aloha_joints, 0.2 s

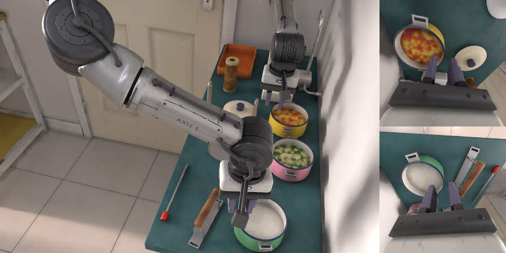R joints 38 37 -66 65 57 -64 -98, 510 -337 110, 0 0 -100, -83 -56 0, 26. L joints 31 15 -72 77 35 -76 -11, 414 45 94, 0 0 -100, -94 -33 0, 26. Torso joints 623. Base. Camera 653 -719 681, -43 60 -67, 81 59 1
[0.542, 0.260, -1.255, 1.336, 0.613, -1.326, -0.199, 0.27, 0.657, 0.653, -1.143, 1.131, 0.998, -1.125, -1.707, 0.28, 0.623, 0.000, 0.000, 0.000]

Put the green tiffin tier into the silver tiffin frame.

[0.542, 0.260, -1.254, 1.336, 0.613, -1.325, -0.200, 0.27, 0.654, 0.626, -1.147, 1.073, 1.000, -1.097, -1.750, 0.28, 0.623, 0.000, 0.000, 0.000]
